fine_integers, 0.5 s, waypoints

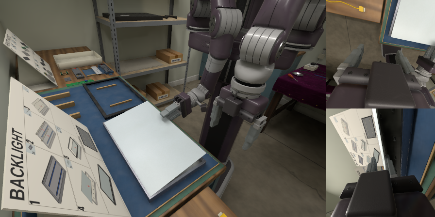R 419 -95 904, 92 -27 -29, -28 8 -96, 27. L 464 159 1011, 0 1 -100, -26 -97 -2, 94. Base. Camera 841 212 1306, -66 -50 -57, -63 78 5
41941,-9539,90367,-12444,16626,-12339,2660,46392,15858,101130,-30993,4102,-22,9400,0,0,0

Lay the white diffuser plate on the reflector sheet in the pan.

42066,-9534,89010,-14328,18830,-10012,2646,46388,15857,101133,-30975,4101,-17,9400,-1,-3,2
